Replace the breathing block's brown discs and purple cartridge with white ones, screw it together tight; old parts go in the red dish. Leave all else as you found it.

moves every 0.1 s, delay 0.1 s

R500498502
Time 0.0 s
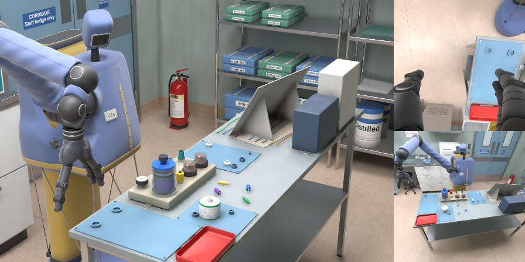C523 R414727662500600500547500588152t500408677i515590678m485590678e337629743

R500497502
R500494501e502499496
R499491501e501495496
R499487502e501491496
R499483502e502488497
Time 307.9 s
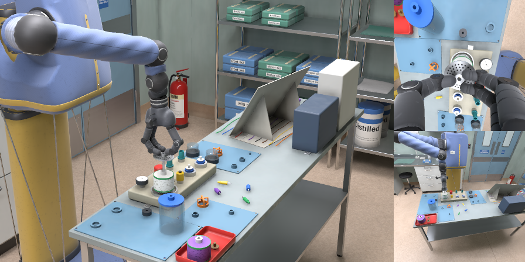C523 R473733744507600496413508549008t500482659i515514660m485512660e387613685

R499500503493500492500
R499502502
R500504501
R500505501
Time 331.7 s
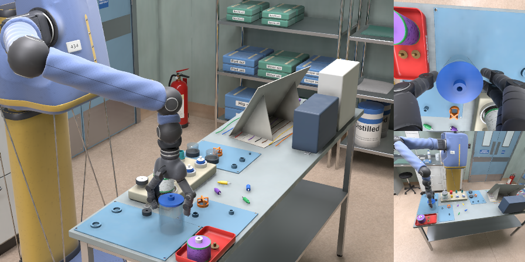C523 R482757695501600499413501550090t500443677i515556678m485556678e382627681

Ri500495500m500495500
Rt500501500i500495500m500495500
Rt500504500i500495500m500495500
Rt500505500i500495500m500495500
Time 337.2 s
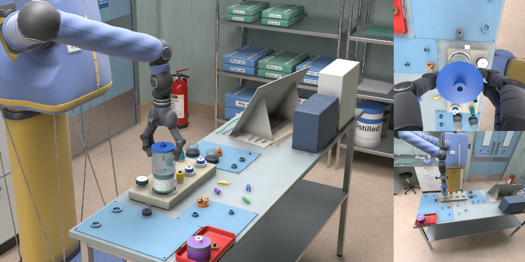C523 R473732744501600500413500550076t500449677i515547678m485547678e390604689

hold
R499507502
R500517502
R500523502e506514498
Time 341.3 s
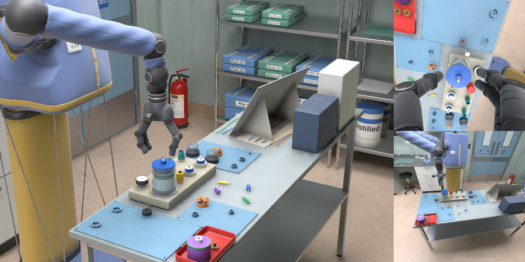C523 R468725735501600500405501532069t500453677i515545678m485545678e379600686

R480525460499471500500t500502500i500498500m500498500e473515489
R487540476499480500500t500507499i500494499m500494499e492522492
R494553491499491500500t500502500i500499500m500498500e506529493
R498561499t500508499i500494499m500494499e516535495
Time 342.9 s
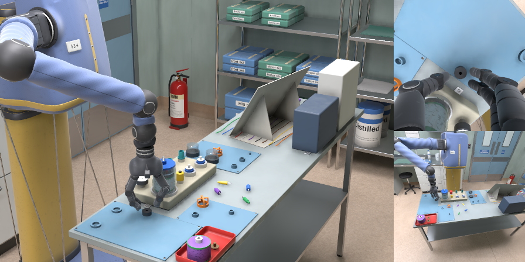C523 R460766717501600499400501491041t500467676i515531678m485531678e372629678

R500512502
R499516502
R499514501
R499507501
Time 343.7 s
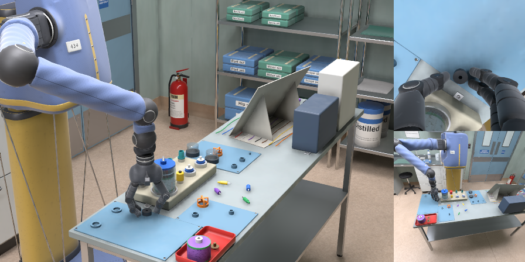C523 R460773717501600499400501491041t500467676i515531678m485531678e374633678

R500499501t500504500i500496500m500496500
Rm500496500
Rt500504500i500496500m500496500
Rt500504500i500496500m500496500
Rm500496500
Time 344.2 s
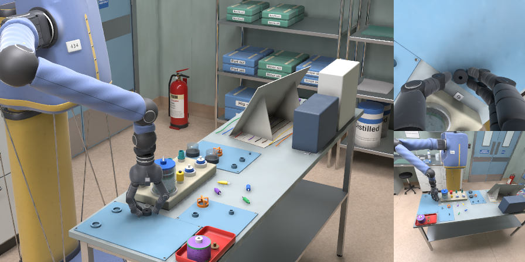C523 R460773717501600499400501491033t500472676i515527678m485527678e374633678

Rt500504500i500496500m500496500
Rt500504500i500496500m500496500
Rm500496500
Ri500498499m500498499
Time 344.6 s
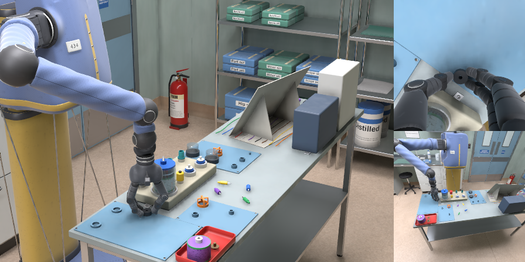C523 R460773717501600499400501491025t500476676i515523678m485523678e374633678

Rt500510496i500493497m500492497
Rt500518492i500487495m500487495
Rt500520491i500486495m500485495
Rt500519492i500485495m500485495
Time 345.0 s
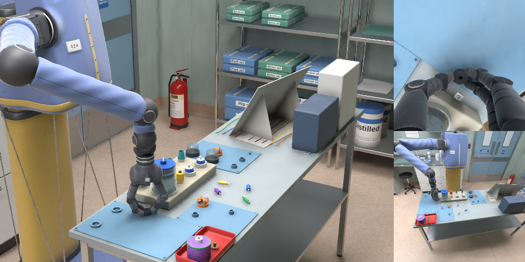C523 R460773717501600499400501491022t500478675i515522677m485522677e374633678

Rt500518493
Rm500484495
hold
R500496502
R500486502
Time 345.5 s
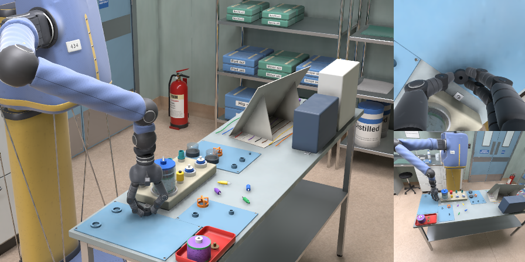C523 R460773717501600499400501491021t500478675i515522677m485522677e374633678

R500473501
R500457501e490479500
R500446502e489474501
R501441503e489472502
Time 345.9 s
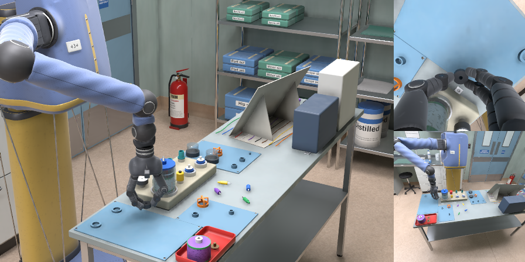C523 R460763717501600499400501491021t500478675i515522677m485522678e371628678

R501444503500497501500e492474503
R503454506500485501500e498478504
R506464512500471501500e505480505
R508473518500462501500e511482506
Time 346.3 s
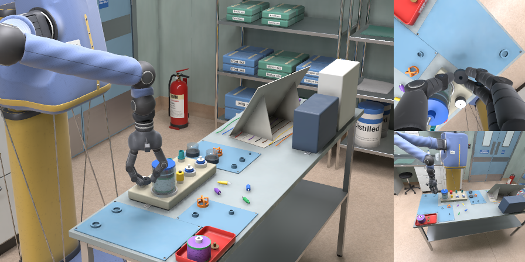C523 R460741718501600499402501483021t500478675i515522677m485522678e367617679

R510477522500458500500e513482507
R511479524500456500500
R511479525500456500500
R511481526500456500500
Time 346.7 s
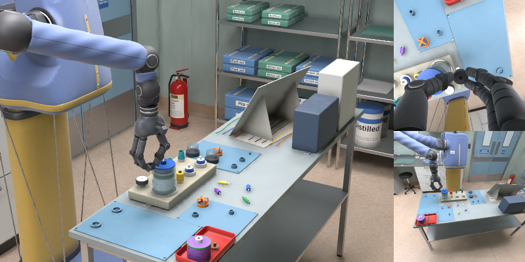C523 R464732726501600499427500431021t500478675i515522677m485522678e373609682

R511483526500456500500e519484510
R512487527500456500500e521484511
R512491528500457500500e523487512
R511499526500461500500
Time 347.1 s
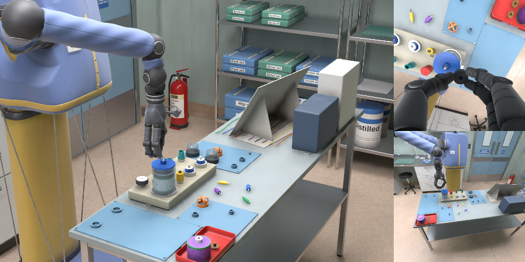C523 R469725736501600499483499402021t500478675i515522677m485522678e381601686

R509504521500468500500
R505505513500481500500
R501503506
hold
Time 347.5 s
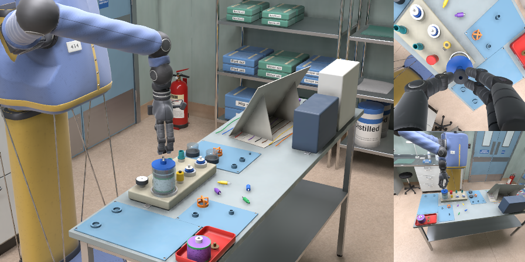C523 R473726744500600499527499404021t500478675i515522677m485522678e389599690

hold
hold
hold
hold
R500499502
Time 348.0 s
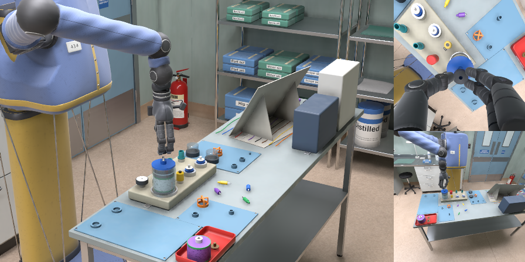C523 R473727745501600499528499404021t500478675i515522677m485522678e389600690

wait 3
R499500501
R499502501
R499503501
R499503501
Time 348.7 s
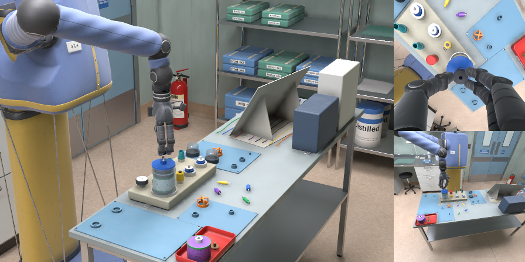C523 R472728745501600499528499404021t500478675i515522677m485522678e389600690

R499503501
R499504502
R500504502
R500503502
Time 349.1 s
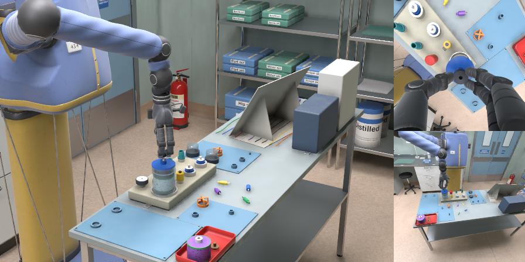C523 R472730745500600499528499404021t500478675i515522677m485522678e390601690

R500503501
R499504502
R499504502
R500504502
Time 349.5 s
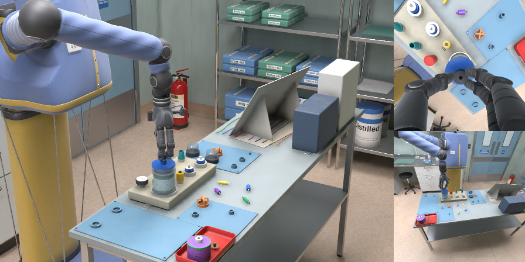C523 R472732745500600499528499404021t500478675i515522677m485522678e390603689

R500503502t500517494m500484494
R500498502
hold
hold
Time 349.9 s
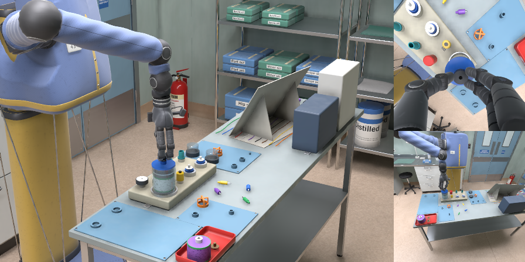C523 R472732744501600499528499404021t500478676i515522677m485521677e391603689

hold
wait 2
R500499502500520500500
R501499502500540500500t500524489i500481493m500479491
R501499502500549500500t500525489e498511496
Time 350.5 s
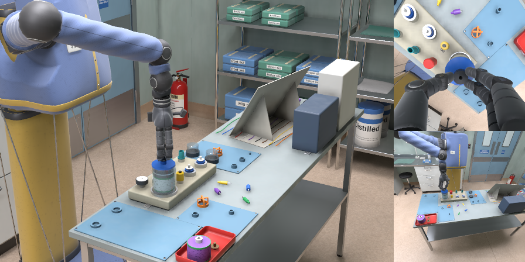C523 R472732744500600499510499401021t500478676i515522677m485521677e391604689

R501499502500550500500i500480493m500478491
R501499502500551500500t500525489e498510496
R501499501500551500500
R501499501500551499500e496508496
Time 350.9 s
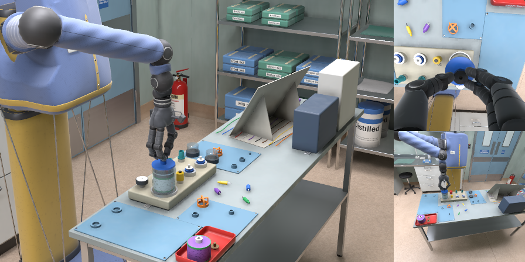C523 R473732744500600499442499418021t500478675i515521677m485521677e390608688

R500499501500551499500
R500499501500550500500
R500499501500550500500e498510497
R500499501500550500500
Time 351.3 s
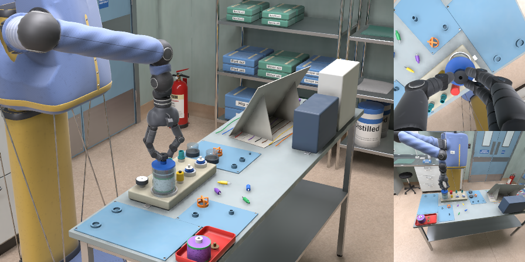C523 R473733744500600499403500477021t500478675i515521677m485521677e390611687

R500499501500550500500
R500499501500550500500e498509497
R499499501500551500500
R499499501500551500500
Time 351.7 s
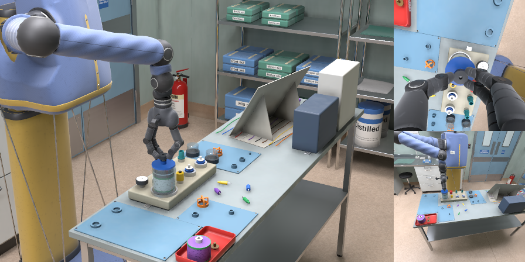C523 R473732744500600499412501547021t500478675i515521677m485521677e389614686

R499499501500550500500e497510497
R499499501500550500500
R499499502500550500500e498508498
R499499502500550500500
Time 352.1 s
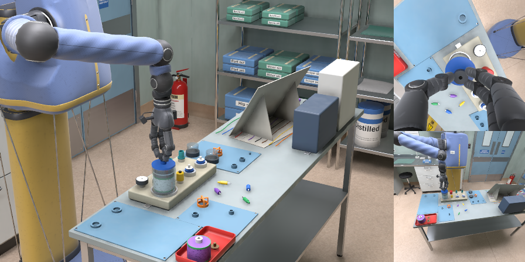C523 R473733743500600499465501594021t500478675i515521677m485521677e388617685

R499499502500550500500e496507497
R499499502500551500500
R499499502500551500500e497506498
R499499503500549500500e499499500
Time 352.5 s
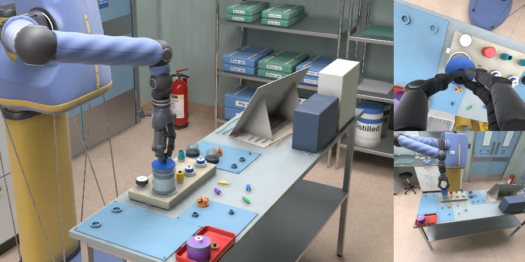C523 R472733743501600500537500593021t500478675i515521677m485521677e387620684

R499499503500548500500e500490502
R499499503500549500500
R499499503500550500500e498503499
R499499503500550500500
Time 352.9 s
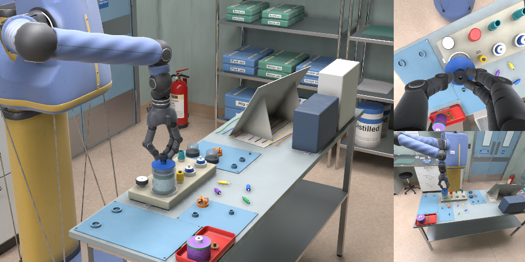C523 R472733743501600499588500547021t500478676i515521677m485521677e387618684

R500499503500550500500
R500499503500550500500e500507499
R500499503500550500500
R500499503500546500500
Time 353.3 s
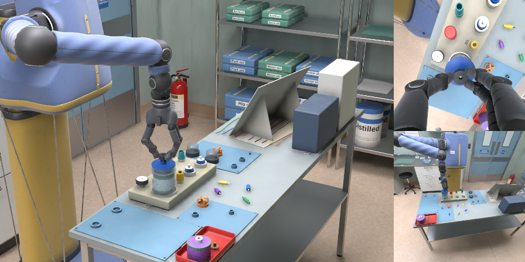C523 R472733744501600499597499478021t500478676i515521677m485521677e387620684

R500499502500529500500
R500499502
hold
hold
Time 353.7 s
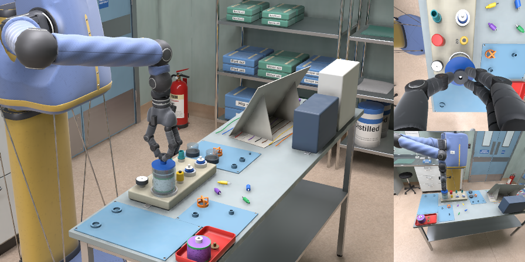C523 R472733744501600499584499446021t500478676i515521677m485521677e387622684

R500499502500499500500t500518493i500486495m500485494e501494502
R500499502500497500500t500505498i500496499m500495499e500490502
R500499502500496500500t500499500i500501500m500501500e499493501
R500499502500496500500t500498500i500502500m500502500
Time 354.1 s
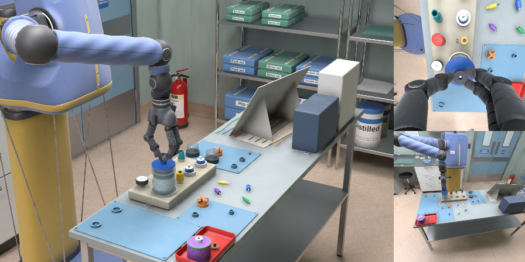C523 R472733744501600499585499448022t500477676i515522677m485521677e388619684

R500499502500497500500t500497500i500503500m500503500
R500499502500494500500t500497500i500503500m500503500
R499499501500478500500m500503500
R499499501500461500500e497497499
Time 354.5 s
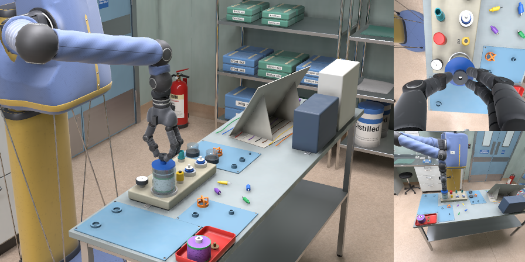C523 R472733744501600499589499455029t500473676i515525677m485525677e388619684

R499498500500452500500t500499500i500502500
R500498500500450500500t500498500m500502500
R499499500499450500500e500495501
R500499501499451500500i500501501
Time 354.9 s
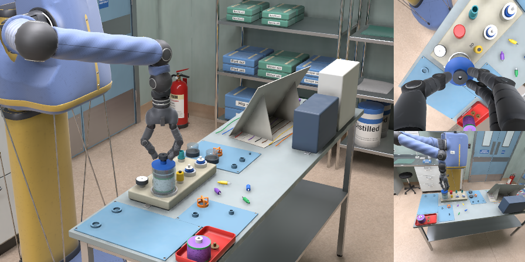C523 R472733744501600500598500522033t500472676i515527678m485527677e388617685

R500498501500451500500t500499501e499493501
R500499501500450500500
R500498500500450500500e499494501
R501498501500450500500
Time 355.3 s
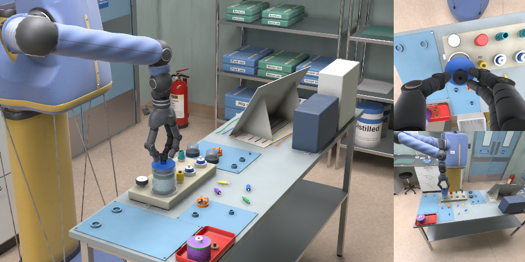C523 R472733744501600499559500580035t500470677i515528678m485528678e388614685

R501498501500451500500e501494502
R501499501500451500500
R501498501500450500500e501494502
R500499502500450500500
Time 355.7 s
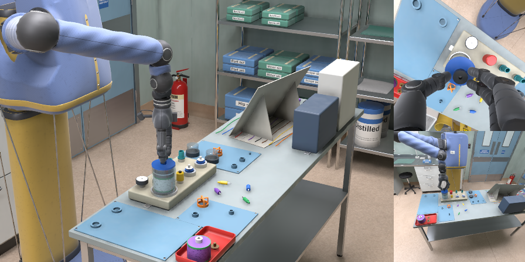C523 R473733743500600500493500600035t500470677i515528678m485528678e389611686

R500499502499450499500e500492502
R500499503500450499500
R501498502500451500500
R500499502500451500500e501494502
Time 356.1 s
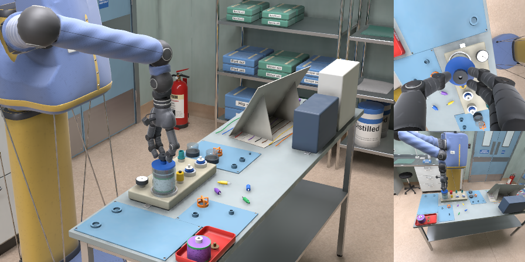C523 R473733744501600499429501570035t500470677i515528678m485528678e390607688

R500498502500450500500
R500498503500450500500
R500498503500451500500e502493503
R500498502500451499500
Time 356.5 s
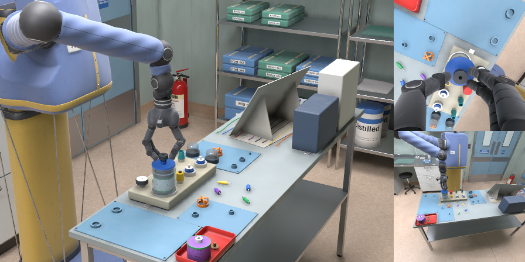C523 R473733744500600500400500506035t500470677i515528678m485528678e391604689

R499498502500450499500
R499499502500450500500e502494503
R499499503499450500500
R499498503500450500500e502491504
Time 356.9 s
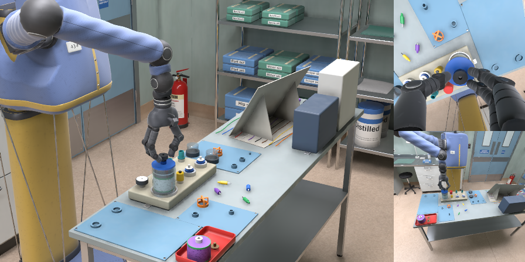C523 R473733744500600499421500439035t500470677i515528678m485528678e391601691

R498499503500451500500
R498498501500451500500e500492503
R498499502500450500500
R499498502500450500500e500492503
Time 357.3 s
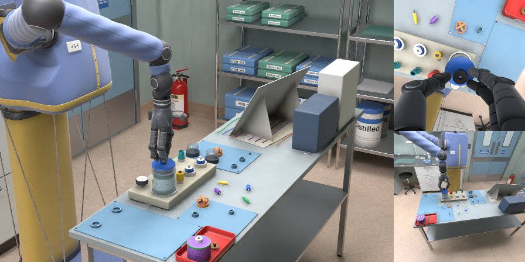C523 R473733744500600499480499402035t500470677i515528678m485528678e392597692

R498499502500450500500
R499498501500452500500e500492503
R499498501500467500500
R500499501500486500500
